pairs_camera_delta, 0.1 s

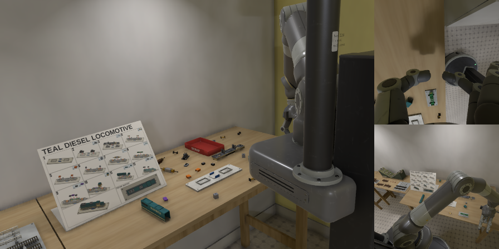R 515 76 1376, 14 97 19, 50 9 -86, 24, tips 0 -25 158, 30 122 159, 0 22 160, -30 122 159. Base. Camera 596, -9 -95 -29

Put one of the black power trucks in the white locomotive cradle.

position x=+1 y=+24 z=+11 rotation rx=+1.1 ry=+6.6 rz=+2.0 grip=+1 thumb thumb_x=+0 thumb_y=+1 thumb_z=-1 index index_x=+0 index_y=+2 index_z=-2 middle middle_x=+0 middle_y=+0 middle_z=+0 ring ring_x=+0 ring_y=+2 ring_z=-2
